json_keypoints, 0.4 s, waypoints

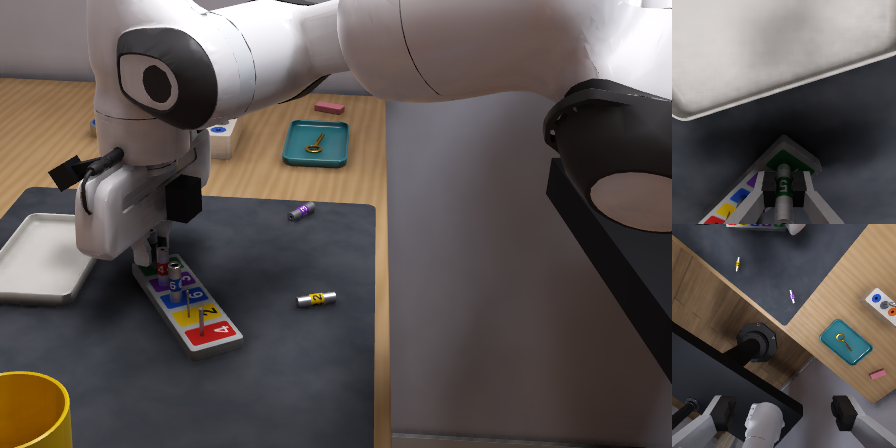R 490 -250 306, 5 20 -98, 52 -84 -15, 80. L 741 -31 38, 0 1 -100, -42 -91 -1, 12. Camera 627 771 485, -8 -88 -46, -100 8 4
{"right": {"points": [483.7, -274.4, 423.3, 464.2, -207.9, 313.3, 516.1, -292.1, 298.6]}, "left": {"points": [741.1, -31.9, 157.6, 734.2, -45.2, 37.5, 747.4, -16.3, 37.8]}}

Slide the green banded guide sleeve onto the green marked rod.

{"right": {"points": [483.9, -274.6, 423.2, 464.3, -208.0, 313.3, 516.2, -292.2, 298.5]}, "left": {"points": [741.2, -32.1, 151.8, 731.1, -51.9, 31.6, 750.5, -9.5, 32.0]}}
